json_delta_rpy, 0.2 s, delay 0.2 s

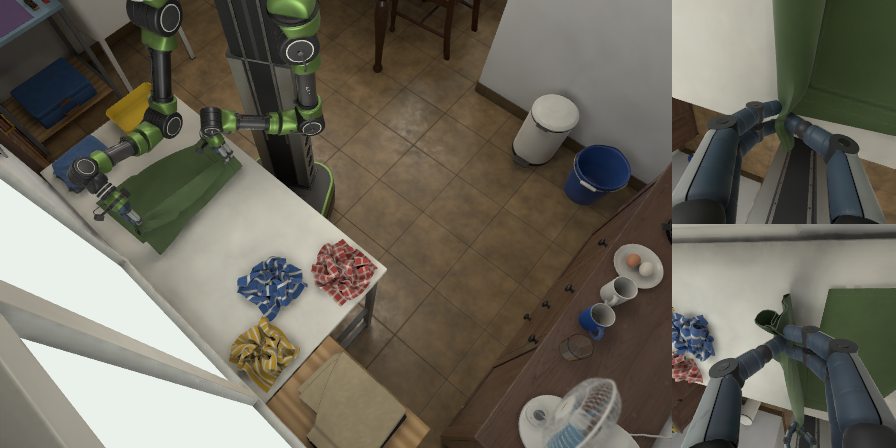R 602 -222 455, 11 22 -97, -33 -91 -25, 0, tips 0 -6 141, 12 8 144, -12 8 144. L 232 -74 349, 11 22 -97, -36 -90 -25, 0, tips 0 6 141, 12 -11 145, -12 -10 145. Base. Camera 1054 634 1827, -40 -13 -91, -25 97 -3

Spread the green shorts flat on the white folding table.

{"right": {"position": {"x": -0.4, "y": -1.7, "z": -0.2}, "rotation": {"roll": 0.2, "pitch": 0.0, "yaw": 0.0}}, "left": {"position": {"x": -0.4, "y": -1.6, "z": -0.1}, "rotation": {"roll": 0.2, "pitch": 0.0, "yaw": 0.0}}, "base": {"forward": -6.5, "left": -13.4, "turn_left": -1.5}}
